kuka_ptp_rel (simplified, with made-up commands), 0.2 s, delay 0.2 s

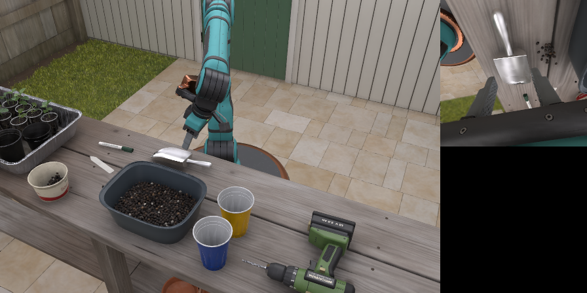R joints -26 -17 112 -20 92 113, 450 101 113, 6 -36 -93, 100 6 4, 53. Camera 1334 675 922, -69 -37 -62, -46 89 -2

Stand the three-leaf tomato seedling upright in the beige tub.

PTP_REL {A1 8.32, A2 0.05, A3 -0.92, A4 1.30, A5 -0.87, A6 -11.83}
